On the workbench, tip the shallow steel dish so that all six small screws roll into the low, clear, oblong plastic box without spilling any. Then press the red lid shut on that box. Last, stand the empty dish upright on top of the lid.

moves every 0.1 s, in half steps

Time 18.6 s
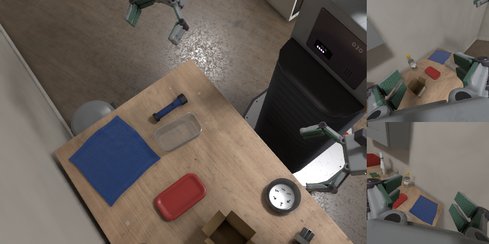C569 R464692382454534418413501549112e504728513 L552709304409541501500496600112e652768272

R502498501500500500496 L502498501
R507506493503498502500
R514518478506494506487
R527536460512486510500
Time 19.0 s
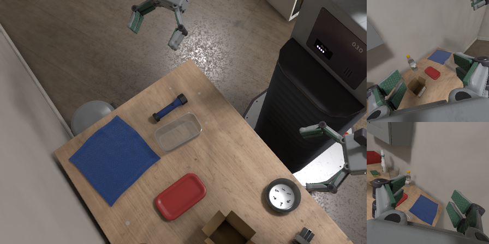C569 R465695379456535417411497546098e503729511 L552709304409541501500496600112e652768272

R540556445518480513488
R551566435521478516500
R558568435523478517489
R563566438523476517500 L504496500
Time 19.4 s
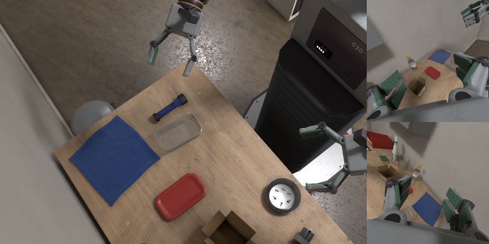C569 R475710365465544417406480529080e496734502 L552709304409541501500496600112e652768272

R568564441523476517489
R572564446523476517500
R575564448522476518489
R574566450523476517500
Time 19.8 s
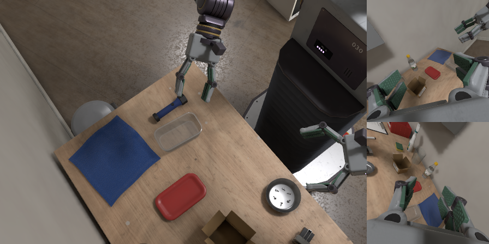C569 R490724353473553420407465508061e490739489 L552709304409541501500496600112e652768272

R577564454523476517489
R578562455523476517500e477512431
R580562456523476517489
R581562459523476517500
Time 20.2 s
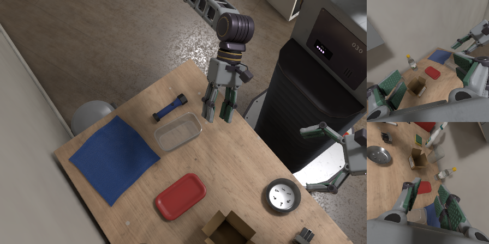C569 R506738343480563425412454485042e485742474 L552709304409541501500496600112e652768272

R581562461523476517490
R583562462523476517500
R583564462523476517489
R582564464523476517500
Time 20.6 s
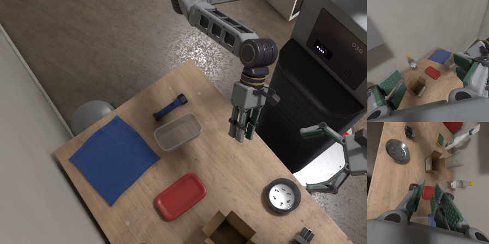C569 R523752335483573434423448463024e483745455 L552709304409541501500496600112e652768272

R581564466523476517496
R581564466523476517500
R581566466521476516500
R580566467521476516500
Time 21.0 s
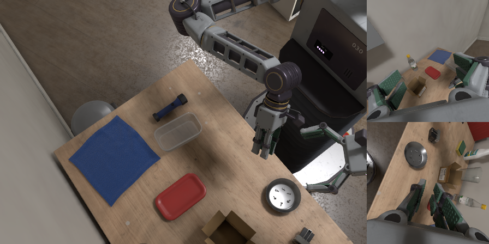C569 R540767327485581444438448442022e485745435 L552709304409541501500496600112e652768272

R579568469523476517500
R574570469522476518500
R571574469523476517500
R567576469519480515500
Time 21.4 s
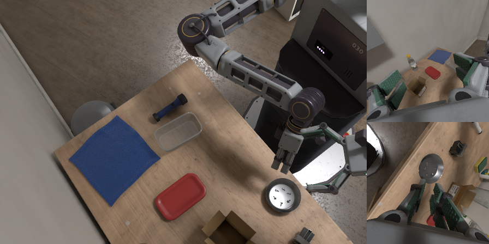C569 R555783319483588455456452424022e492746416 L552709304409541501500496600112e652768272

R561578470514484511500
R548566476507490507500
R532548483503494502500
R515526491
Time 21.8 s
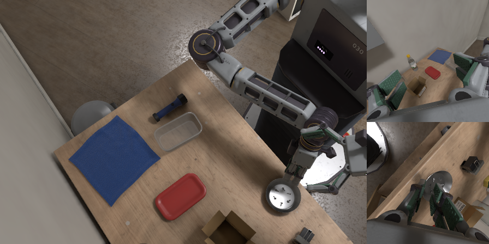C569 R564796314481589459464455418022e500749404 L553709304409541501500496600112e651768272

R507510497
hold
hold
hold
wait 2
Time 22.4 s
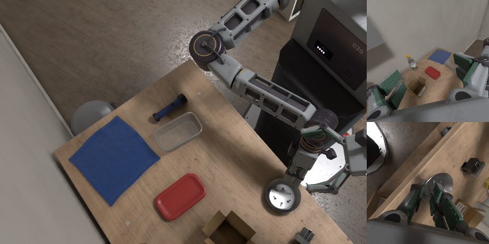C569 R565797313482589459463455419022e500750404 L552709304409541502500496600112e652768272

R501494506
hold
R500496504
hold
hold
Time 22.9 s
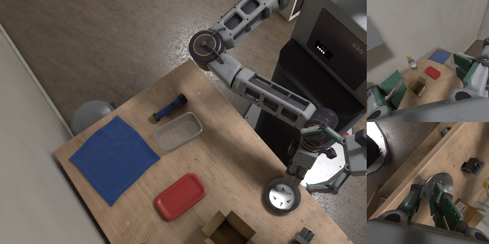C569 R565796314482589459463455419022e500750404 L552709304409541502500496600112e651768272

R493514500500502500500
R486530496
R486538491
R489534488
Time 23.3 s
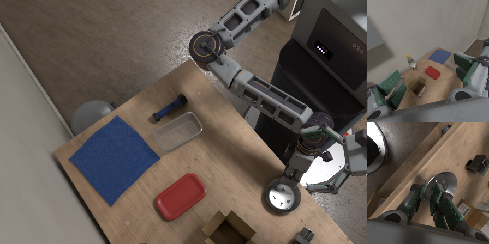C569 R563802312481589459463455419022e500752405 L552709304409541502500496600112e651768272

R494526491
R498514496
R500504500
hold
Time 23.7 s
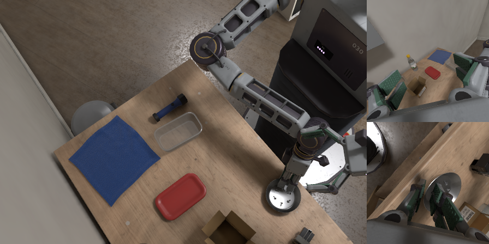C569 R562806311481589459463455419022e501753405 L552709304409541502500496600112e651768272

R499500502501500498478
hold
hold
hold
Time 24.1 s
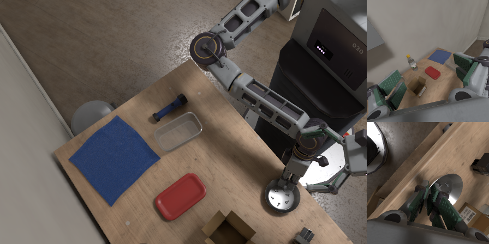C569 R561806311482590460462456419009e501753405 L552709304409541502500495600112e652768272

hold
hold
R501474503 L495504504
R500450504499502497500 L491510504499498497500
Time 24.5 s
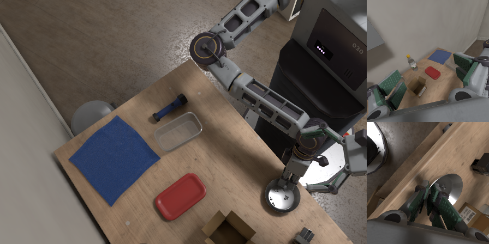C569 R561805311482590460462456419009e501753405 L552709304409541502500496600112e652768272

R489430510500506486500 L482518503500496496500
R473424521502512475500 L476522501502494494500
R446428537501514468500 L466532505503492492500
R426440553501512468500e455510594 L462536504503492492500
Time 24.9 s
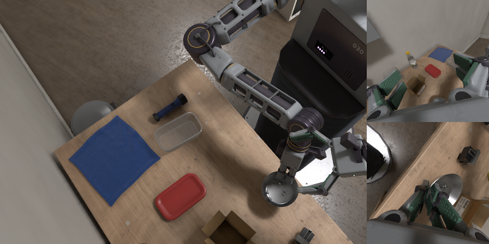C569 R556791315493592461450463421009e495750413 L547715304411545498495494600112e651767271

R414454564502512471500 L459538505502492489500
R411466569503512473500 L460540503502490489500
R411474569503510476500 L458540502502490489500
R410480571502508478500 L458540502504490490500
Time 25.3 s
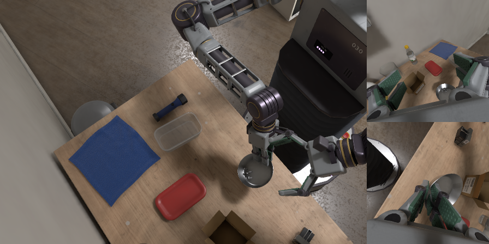C569 R538783328509592462438476425009e487752436 L538724304415552493488493599112e646766271

R409482570501508479500 L458538502501492491500
R406486571502510478500 L458538502501492491500
R407488572504510479500 L458538502502490489500
R407490572502510478500 L458538502504490490500e456512510
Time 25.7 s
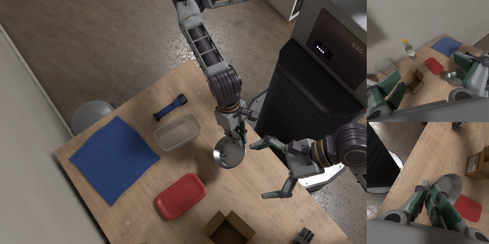C569 R518780342521590463430487430009e485752460 L529733303419558489481493598112e639767271

R409490570503510476500 L460538503504492490500
R408490567503510473500 L462538504503492492500
R413490563502512471500 L467532500501492491500
R422490557502514471500 L474524500502494494500
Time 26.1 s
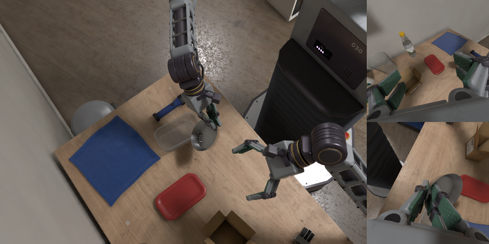C569 R499778357536585462424502435009e488750477 L520741304424563485475492596112e631769273

R448492538503512473500 L483514501500496496500
R474492519503508481500 L490510501
R491494506502504489500 L498504499500498500500
R499496502500502496500 L501500498
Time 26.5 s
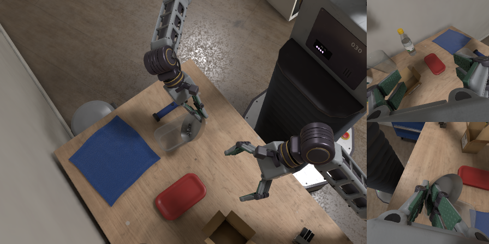C569 R491777362546580460421515440009e489750481 L517744304426565484472493596112e628769274

hold
hold
hold
hold
L504496500
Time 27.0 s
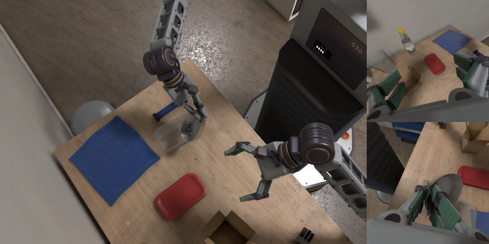C569 R491777362546579460421516441009e489750481 L517744304426565484472493596112e628769274

R504496498 L506494502
R506496499
hold
R503498499
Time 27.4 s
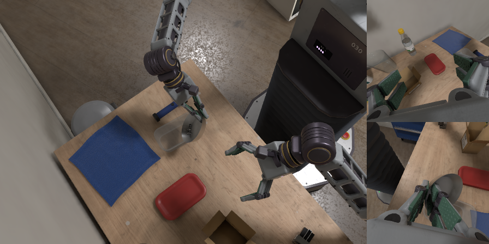C569 R491777362546579460421516441009e489750481 L517744304426565483472493596112e628769274

hold
L500498500501500498500
R499494502500500493500 L491508499500498496500
R494492501499500483500 L478522498502494494500
